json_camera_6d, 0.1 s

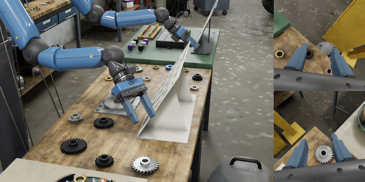R 20 79 1099, 44 86 -25, -81 26 -53, 54. L 282 -230 1752, 74 59 33, 23 24 -94, 54. Base. Camera 734, -2 -90 -43
{"right": {"position": [0.020, 0.079, 1.099], "rotation": [0.394, -0.434, -0.810, -0.805, 0.262, -0.532], "gripper": 0.054}, "left": {"position": [0.282, -0.230, 1.752], "rotation": [0.633, -0.773, -0.046, 0.225, 0.240, -0.944], "gripper": 0.054}, "base": [0.000, 0.000, 0.000]}

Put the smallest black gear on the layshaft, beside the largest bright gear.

{"right": {"position": [0.020, 0.079, 1.099], "rotation": [0.394, -0.434, -0.810, -0.805, 0.262, -0.532], "gripper": 0.054}, "left": {"position": [0.294, -0.234, 1.755], "rotation": [0.660, -0.714, -0.233, 0.118, 0.405, -0.906], "gripper": 0.054}, "base": [0.000, 0.000, 0.000]}
